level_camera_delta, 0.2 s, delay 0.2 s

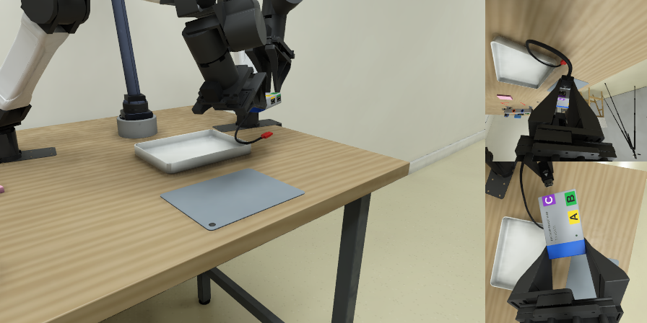R 14 136 708, 33 84 43, 87 -9 -49, 60. L 70 134 832, -12 89 -44, 88 -11 -47, 19. Camera 263, 0 34 94, 100 -1 0

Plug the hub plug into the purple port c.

R500500500500500500490 L500500500500500500490
